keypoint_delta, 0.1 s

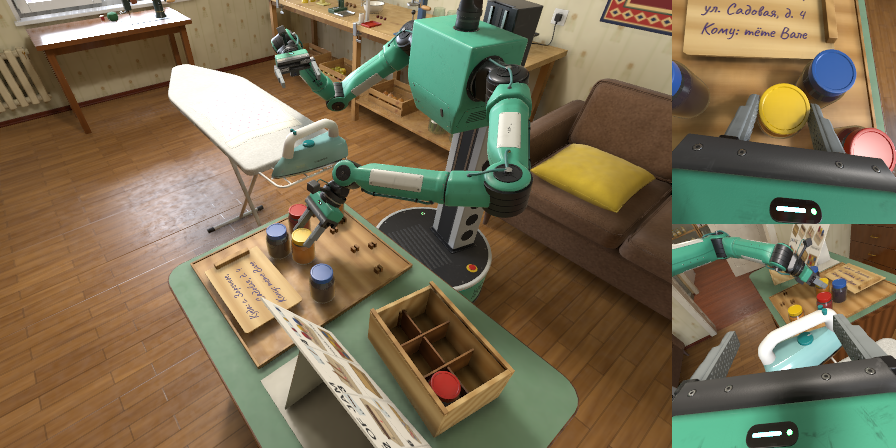R -120 479 1247, 32 28 -91, -95 10 -31, 110. L -94 712 745, -60 74 -31, -47 -1 88, 56. Base. Camera 803, 0 67 74, 100 1 0

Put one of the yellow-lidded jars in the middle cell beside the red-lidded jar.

R500500500 L500492501505501489494500510 B500500500
